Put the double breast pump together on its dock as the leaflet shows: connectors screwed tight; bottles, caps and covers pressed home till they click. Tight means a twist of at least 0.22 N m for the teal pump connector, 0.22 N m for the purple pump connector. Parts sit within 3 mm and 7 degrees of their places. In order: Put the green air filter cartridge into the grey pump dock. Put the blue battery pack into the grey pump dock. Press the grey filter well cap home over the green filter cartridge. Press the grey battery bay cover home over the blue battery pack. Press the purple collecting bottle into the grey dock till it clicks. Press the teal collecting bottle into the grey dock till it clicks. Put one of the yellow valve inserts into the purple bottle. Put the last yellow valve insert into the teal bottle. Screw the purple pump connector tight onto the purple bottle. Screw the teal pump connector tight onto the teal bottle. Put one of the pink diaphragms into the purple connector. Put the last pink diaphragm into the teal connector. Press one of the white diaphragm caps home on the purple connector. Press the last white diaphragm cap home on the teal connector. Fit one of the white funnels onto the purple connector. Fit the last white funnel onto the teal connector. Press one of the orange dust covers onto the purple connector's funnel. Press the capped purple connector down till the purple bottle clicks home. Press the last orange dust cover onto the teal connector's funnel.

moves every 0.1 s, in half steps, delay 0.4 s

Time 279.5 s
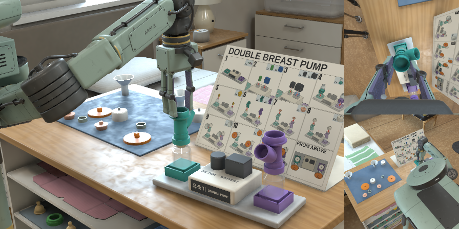C521 R499606547500600501582500557042e442573482

R500506500500580500500
R500506500500602500500
R500506500500610500500e489484501
R502506499500612500500e499500498
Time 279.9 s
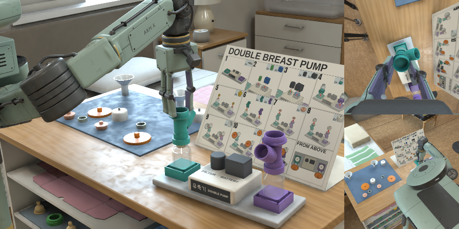C521 R499606547500600501588500547042e442573482

R502506499500614500500e502504499
R500506500500616500500e502506499
R500506500500614500500e497500499
R500506500500614500500e500500500
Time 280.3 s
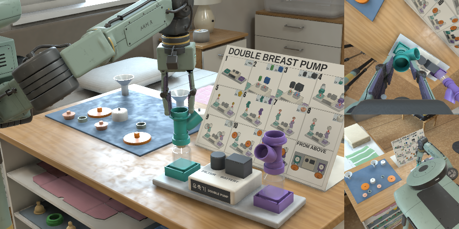C521 R499606547500600500597500477042e439567482

R500506500500614500500e502502499
R500506500500614500500e502504499
R500506500500616500500e500500500
R500506500500612500500e498498501
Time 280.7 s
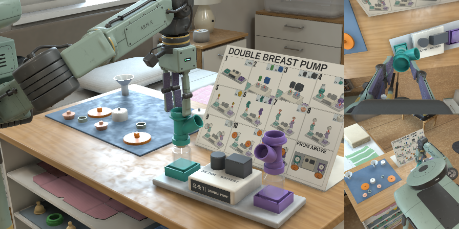C521 R499607547500600500548500412042e439568482

R500506500500612500500e502504499
R500506500500614500500e502504499
R500506500500616500500e504506498
R500506500500614500500e499502498
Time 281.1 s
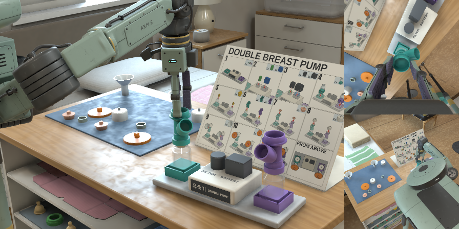C521 R499607547500600499468500405042e439567482

R500506500500612500500e499502498
R500506500500612500500e499502498
R500506500500590500500
R500506500500568500513e499502498
